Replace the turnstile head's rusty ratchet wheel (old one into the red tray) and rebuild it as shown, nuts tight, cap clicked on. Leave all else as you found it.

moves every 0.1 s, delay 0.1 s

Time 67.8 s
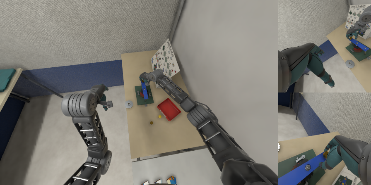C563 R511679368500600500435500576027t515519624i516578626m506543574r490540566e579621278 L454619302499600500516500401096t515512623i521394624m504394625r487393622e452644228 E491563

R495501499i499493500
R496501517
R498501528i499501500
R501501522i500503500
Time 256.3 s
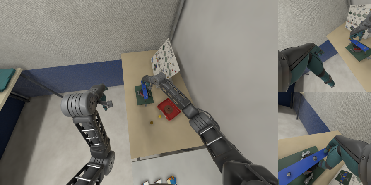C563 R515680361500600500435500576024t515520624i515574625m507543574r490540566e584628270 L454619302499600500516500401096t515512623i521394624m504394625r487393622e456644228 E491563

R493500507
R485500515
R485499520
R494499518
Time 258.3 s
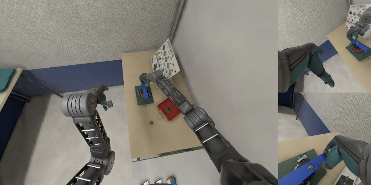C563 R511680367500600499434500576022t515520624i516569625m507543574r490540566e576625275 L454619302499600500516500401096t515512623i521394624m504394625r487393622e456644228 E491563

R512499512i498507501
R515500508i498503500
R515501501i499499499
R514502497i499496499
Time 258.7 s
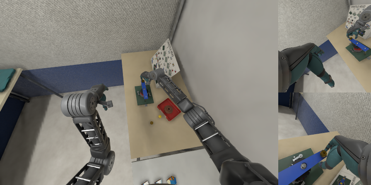C563 R514680371500600500435500576027t515520624i514580626m507543574r490540566e575623277 L454619302499600500516500401096t515512623i521394624m504394625r487393622e456644228 E491563

R512501492i500494499
R512501487i501492500
R503501478i502490500
R490502471i502488500
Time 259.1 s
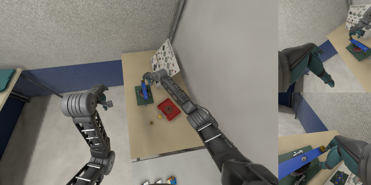C563 R519680369500600500435500576027t515520624i513581625m507543574r490540566e580625274 L455619303499600500516500401096t515512623i521394624m504394625r487393622e456644228 E491563

R477502481i502490499
R475502502i501498500
R485498518i500502500
R496499518i500504501
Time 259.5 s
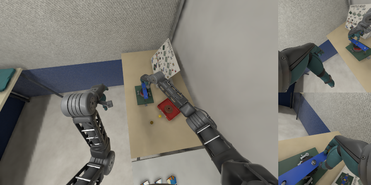C563 R512680365500600500435500576022t515520624i515569625m507543574r490540566e580627272 L454619302499600500516500401096t515512623i521394624m504394625r487393622e456644228 E491563

R503500514i499506501
R508500514i499507501
R511500513i498507500
R513500509
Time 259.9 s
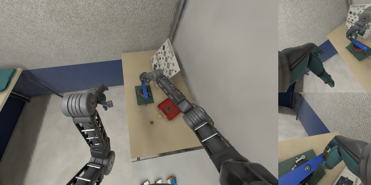C563 R512680370499600500434500575025t515520624i516577626m507543574r490540566e575624276 L454619302499600500516500401096t515512623i521394624m504394625r487393622e456644228 E491563

R513500502i498498499
R514501497
R514501491i500495500
R513501486i501493500
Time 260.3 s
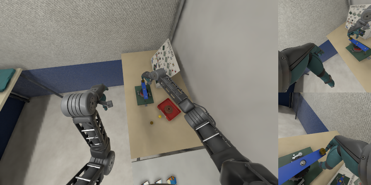C563 R516680371500600500435500576028t515520624i513581625m507543574r490540566e577623276 L454619302499600500516500401096t515512623i521394624m504394625r487393622e456644228 E491563

R504502477i502490500
R489502469i502489500
R474502478i502491499
R468501499i501498500
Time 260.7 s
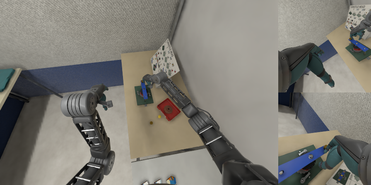C563 R516680362500600500435500576023t515520624i515572625m507543574r490540566e583627271 L454619302499600500516500401096t515512623i521394624m504394625r487393622e456644228 E491563

R479498518i500502500
R492498521i500504501
R504501516i500503500
R509500511
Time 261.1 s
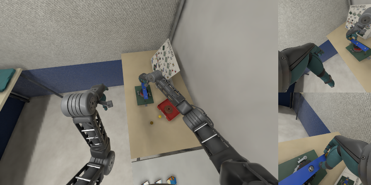C563 R509680368500600500435500576024t515520624i515573626m507543574r490540566e575625274 L454619302499600500516500401096t515512623i521394624m504394625r487393622e456644228 E491563

R512500508
R514500508
R516500505i499498500
R518500500i499495500
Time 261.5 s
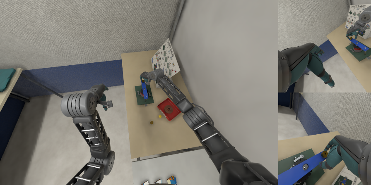C563 R513680371499600500434500576026t515520624i516579626m507543574r490540566e575623276 L454619302499600500516500401096t515512623i521394624m504394625r487393622e456644228 E491563

R517501492e518503494
R514501486i500490499e521506491
R503502477i501489499
R489503469i502489499
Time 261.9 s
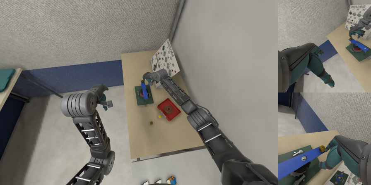C563 R519680369500600500435500576026t515520624i513578626m507543574r490540566e580624274 L455619303499600500516500401096t515512623i521394624m504394625r487393622e456644228 E491563

R475502478i502492499
R470501498i501499500
R479498517i500503501
R492498521i500505501
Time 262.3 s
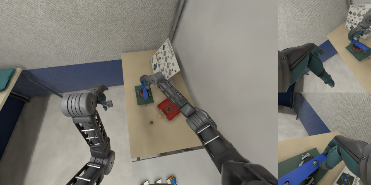C563 R510680364500600500435500576022t515520624i515570625m507543574r490540566e580627272 L454618302499600500516500401096t515512623i521394624m504394625r487393622e456644228 E491563

R504500516
R510500511i500502500
R512500509
R515500509
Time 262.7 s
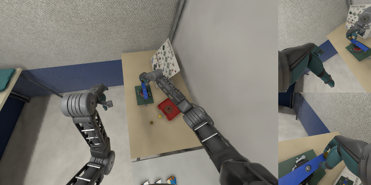C563 R511680369499600499434500575024t515520624i517575626m507543574r490540566e575623276 L454618302499600500516500401096t515512623i521394624m504394625r487393622e456644228 E491563

R518500507
R519500503i498496499
R513502501i499493499
R507502504i500493499
